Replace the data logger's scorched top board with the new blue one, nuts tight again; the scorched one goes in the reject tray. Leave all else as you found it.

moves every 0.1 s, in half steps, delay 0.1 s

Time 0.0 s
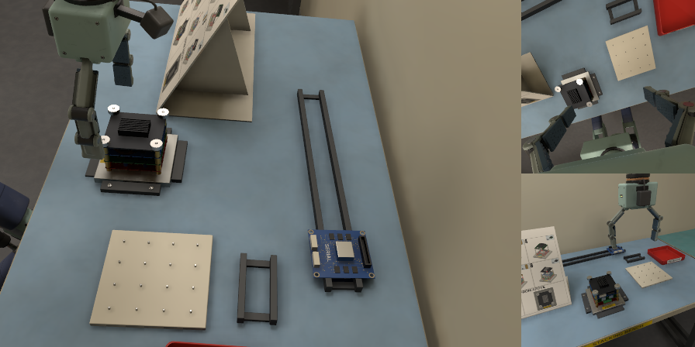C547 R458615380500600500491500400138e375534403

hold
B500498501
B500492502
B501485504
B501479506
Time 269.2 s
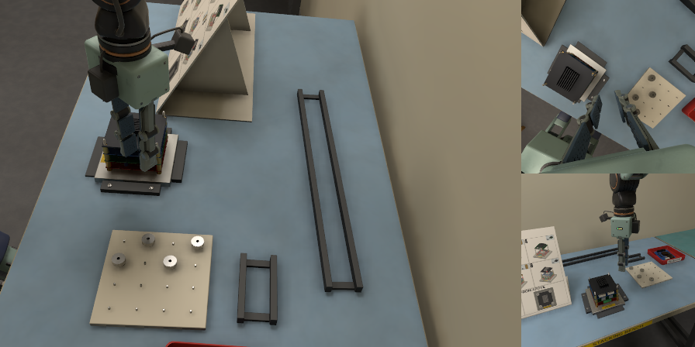C547 R465637385500600501581501442027e384536382

R519516423498400499500
R515536438498420499500
R509562456497458500500
R507566475499486502500
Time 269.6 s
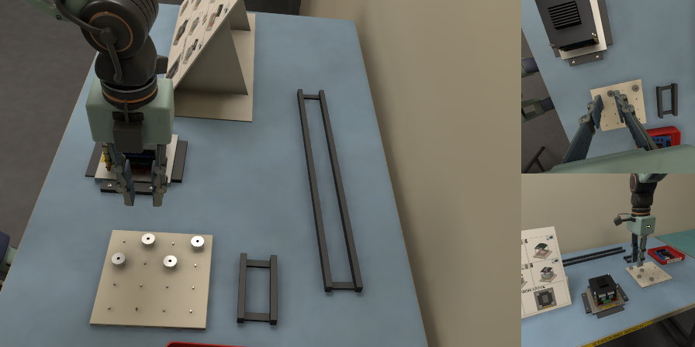C547 R469641368500600501600500508028e389537378

R502548491
R498530499
R499514502
hold
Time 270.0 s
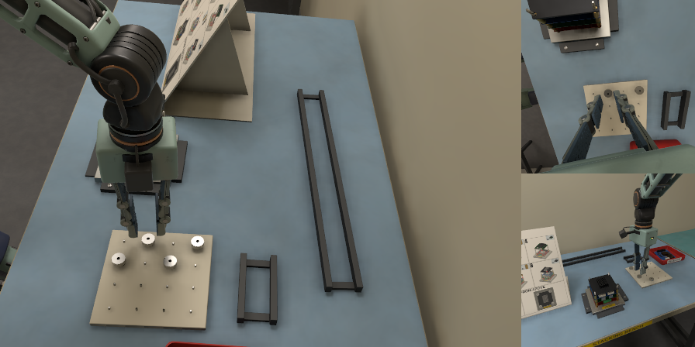C547 R470652364499600500599501514028e395539378

hold
R502500501
hold
hold
hold
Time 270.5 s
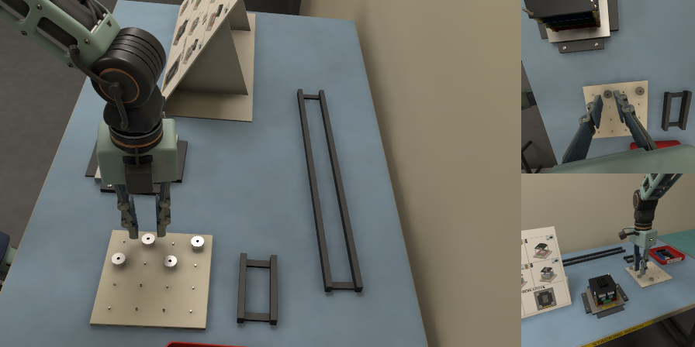C547 R470653364499600500599501514028e396539378

R500514500e504504508
R499530502e511506509
R499532502
R500524500
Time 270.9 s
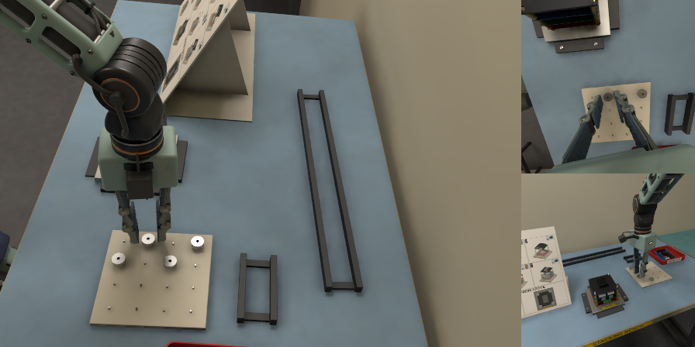C547 R470657365499600500599501514028e397540379

R500514500
hold
hold
R500500500498500499482
hold
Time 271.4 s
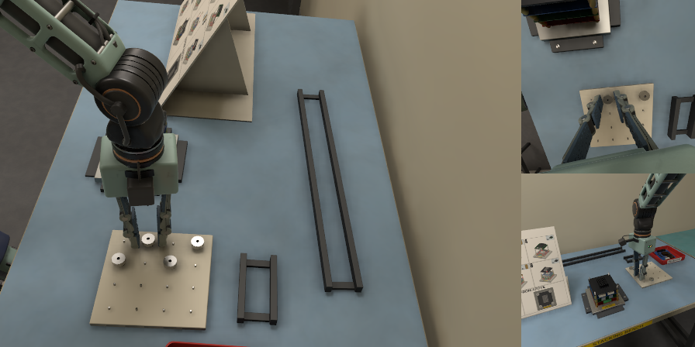C547 R470660365499600500599501514028e399541379

hold
hold
hold
hold
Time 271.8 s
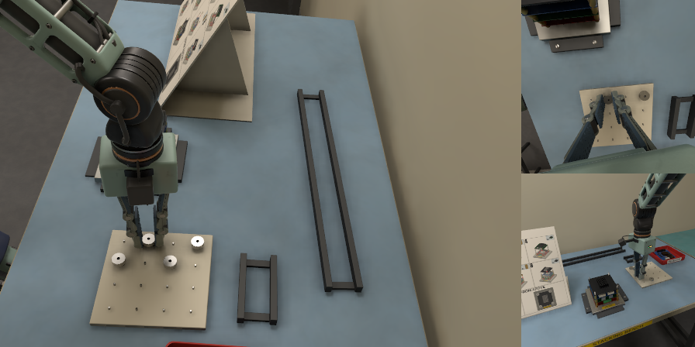C547 R470660365500600499599500514018e399541379

hold
hold
R500486500
R500468500
